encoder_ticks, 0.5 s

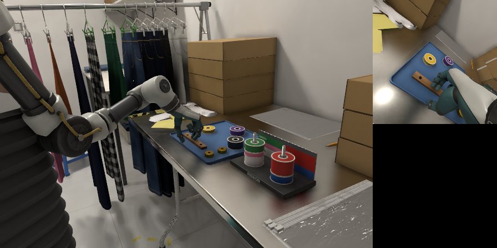R joints 21 -1 82 -22 -69 36, 550 -282 28, 0 0 -100, 83 -55 0, 30, tips 15 24 124, 24 70 125, 6 69 125, -10 40 66, -21 39 60. Torso joints 343. Base. Camera -191 -707 384, 81 47 -34, 48 -87 -6
2282,2040,2977,1799,1263,2455,30,15,24,124,24,70,125,6,69,125,-10,40,66,-21,39,60,343,0,0,2048

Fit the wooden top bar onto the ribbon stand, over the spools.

2313,2054,2949,1816,1259,2451,30,15,24,124,24,70,126,6,69,126,-10,40,67,-20,39,60,343,0,0,2048
